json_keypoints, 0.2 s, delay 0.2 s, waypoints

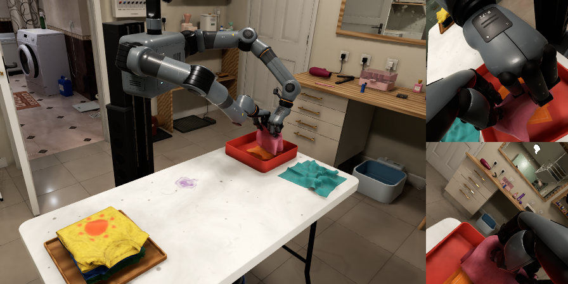R 500 238 123, 19 23 -95, 31 91 28, 0, tips 17 42 121, 25 59 124, 6 59 124, -14 43 56. L 576 211 125, 7 28 -96, 35 89 29, 0, tips 16 -42 122, 24 -58 125, 6 -57 124, -14 -43 56. Base. Camera 888 -1196 735, -37 82 -43, 90 43 4
{"right": {"points": [477.6, 209.6, 237.0, 497.1, 228.4, 119.7, 503.4, 246.7, 125.4], "thumb": [17.3, 42.3, 121.0], "index": [24.6, 58.8, 123.8], "middle": [5.6, 59.3, 124.2], "ring": [-13.6, 42.7, 56.1]}, "left": {"points": [567.3, 177.3, 239.7, 579.6, 220.2, 127.9, 572.5, 202.5, 122.1], "thumb": [16.2, -42.2, 121.6], "index": [24.5, -58.2, 125.0], "middle": [5.6, -56.6, 123.6], "ring": [-13.5, -42.7, 56.3]}, "base": [0.0, 0.0, 0.000]}

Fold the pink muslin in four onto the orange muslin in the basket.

{"right": {"points": [470.6, 192.4, 218.5, 492.8, 219.7, 103.3, 498.8, 237.4, 110.4], "thumb": [19.3, 54.8, 115.8], "index": [23.7, 51.8, 121.7], "middle": [5.6, 51.1, 120.4], "ring": [-13.4, 42.3, 56.2]}, "left": {"points": [560.7, 158.8, 220.1, 576.1, 209.5, 111.9, 569.2, 192.2, 104.7], "thumb": [19.3, -57.3, 115.6], "index": [23.5, -46.7, 120.8], "middle": [5.6, -48.7, 119.6], "ring": [-13.4, -42.4, 56.8]}}
